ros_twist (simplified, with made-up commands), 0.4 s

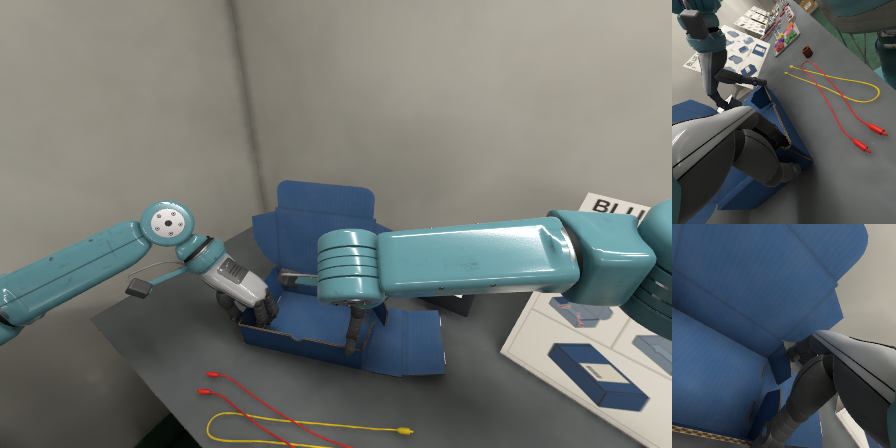R 543 1 870, 4 -1 -100, 93 -35 4, 96, tips 11 -30 114, 21 103 125, 4 107 125. L 517 204 838, 6 0 -100, 6 100 0, 15, tips 15 -27 124, 21 -57 125, 5 -58 125. Base. Head 8 31. Camera 220 12 1243, 85 11 -52, 13 -99 0

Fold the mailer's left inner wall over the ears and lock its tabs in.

right_twist: {linear: {x: -0.010, y: 0.002, z: -0.014}, angular: {x: 0.00, y: 0.00, z: 0.00}}
right_gripper: {position: 0.096}
right_thumb: {thumb_x: 0.000, thumb_y: 0.000, thumb_z: 0.000}
right_index: {index_x: 0.002, index_y: 0.006, index_z: -0.003}
right_middle: {middle_x: 0.003, middle_y: -0.010, middle_z: 0.004}
left_twist: {linear: {x: 0.000, y: 0.000, z: 0.000}, angular: {x: 0.00, y: 0.00, z: 0.00}}
left_gripper: {position: 0.000}
left_thumb: {thumb_x: 0.000, thumb_y: 0.000, thumb_z: 0.000}
left_index: {index_x: 0.000, index_y: 0.000, index_z: 0.000}
left_middle: {middle_x: 0.000, middle_y: 0.000, middle_z: 0.000}
cmd_vel: {linear: {x: 0.000, y: 0.000}, angular: {z: 0.000}}
head: {pan: 0.00, tilt: 0.00}
